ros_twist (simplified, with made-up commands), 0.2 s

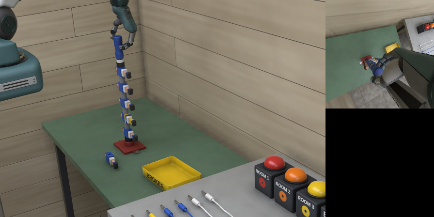R 539 260 1124, -27 54 -80, 35 -72 -60, 35, tips 15 21 124, 22 71 125, 4 72 125. Base. Camera -279 -1469 1600, 46 81 -37, 85 -52 -8

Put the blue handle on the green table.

twist: {linear: {x: 0.002, y: 0.006, z: -0.002}, angular: {x: 0.00, y: 0.01, z: 2.20}}
gripper: {position: 0.020}
thumb: {thumb_x: 0.000, thumb_y: 0.000, thumb_z: 0.000}
index: {index_x: 0.000, index_y: 0.000, index_z: 0.000}
middle: {middle_x: 0.000, middle_y: 0.000, middle_z: 0.000}
cmd_vel: {linear: {x: 0.000, y: 0.000}, angular: {z: 0.00}}
